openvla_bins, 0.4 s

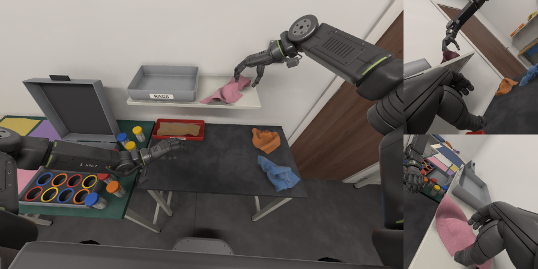R 162 -195 550, -15 59 80, -94 -34 7, 50, tips 13 8 105, 17 71 105, 3 71 105, -10 71 102, -23 73 92. L -95 75 618, 62 19 76, -62 71 33, 49, tips 12 -9 105, 18 -70 106, 3 -71 106, -11 -72 102, -23 -73 92. Base. Camera 709, 0 -63 -78

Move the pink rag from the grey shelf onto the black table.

127 127 130 127 128 126 159 128 128 128 128 128 128 128 128 128 128 128 128 128 128 128 127 128 128 128 128 128 156 128 128 128 128 128 128 128 128 128 128 128 128 128 128 128 128 128 128
